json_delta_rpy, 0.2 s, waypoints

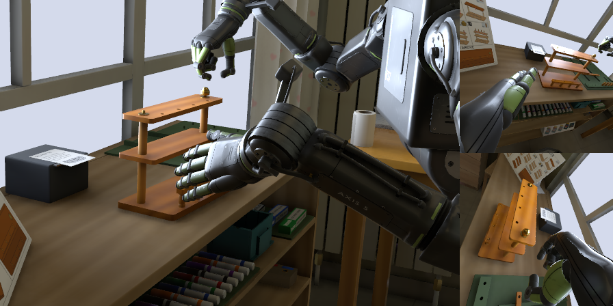R 409 -347 204, -5 1 -100, 72 69 -2, 16, tips 17 25 106, 17 69 108, 6 44 74, -10 40 66, -21 39 59. L 336 202 158, -34 -75 -57, -93 37 7, 30, tips 56 -104 74, 27 -144 97, 4 -154 102, -18 -145 98, -40 -123 85. Base. Camera 372 1247 469, 0 -97 -26, -100 -1 6

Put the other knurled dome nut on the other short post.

{"right": {"position": {"x": -3.3, "y": -47.9, "z": -28.8}, "rotation": {"roll": 1.5, "pitch": 2.1, "yaw": 1.0}, "thumb": {"thumb_x": 0.1, "thumb_y": -0.2, "thumb_z": 0.9}, "index": {"index_x": 0.0, "index_y": 0.1, "index_z": 0.1}, "middle": {"middle_x": 0.3, "middle_y": 0.1, "middle_z": -0.1}, "ring": {"ring_x": 0.0, "ring_y": 0.1, "ring_z": -0.3}, "little": {"little_x": 0.3, "little_y": 0.3, "little_z": 0.5}}, "left": {"position": {"x": -0.3, "y": -0.3, "z": 0.1}, "thumb": {"thumb_x": 0.1, "thumb_y": 0.2, "thumb_z": 0.6}, "index": {"index_x": 0.0, "index_y": 0.1, "index_z": 0.1}, "ring": {"ring_x": -0.1, "ring_y": -0.4, "ring_z": -0.3}, "little": {"little_x": -0.1, "little_y": -0.4, "little_z": -0.8}}, "base": {"forward": -0.1, "left": 0.0, "turn_left": 0.0}}
